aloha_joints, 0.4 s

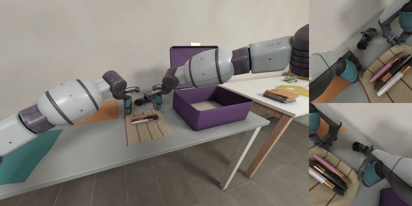R joints -23 139 49 94 86 -41 46, 891 -223 835, -4 0 -100, 98 17 -4, 0, tips 21 54 150, 29 70 153, 7 67 152. L joints 117 24 -72 89 53 -80 51, 889 -31 836, -4 0 -100, -98 18 4, 0, tips 20 -55 150, 30 -67 154, 5 -67 152. Torso joints 239. Base. Head -16 28. Camera 278 -25 1213, 85 -24 -47, -28 -96 0
[2.046, 0.421, -1.259, 1.549, 0.922, -1.400, 0.889, 0.00, 0.020, -0.055, 0.150, 0.030, -0.067, 0.154, 0.005, -0.067, 0.152, -0.398, 2.419, 0.850, 1.633, 1.499, -0.714, 0.800, 0.00, 0.021, 0.054, 0.150, 0.029, 0.070, 0.153, 0.007, 0.067, 0.152, 0.239, 0.000, 0.000, 0.000, -0.280, 0.485]

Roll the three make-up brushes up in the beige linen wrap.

[2.031, 0.430, -1.260, 1.581, 0.922, -1.418, 0.906, 0.00, 0.024, -0.071, 0.143, 0.030, -0.054, 0.148, 0.006, -0.062, 0.150, -0.395, 2.407, 0.839, 1.665, 1.488, -0.717, 0.819, 0.00, 0.024, 0.070, 0.143, 0.029, 0.057, 0.148, 0.007, 0.064, 0.151, 0.239, 0.000, 0.000, 0.000, -0.281, 0.485]
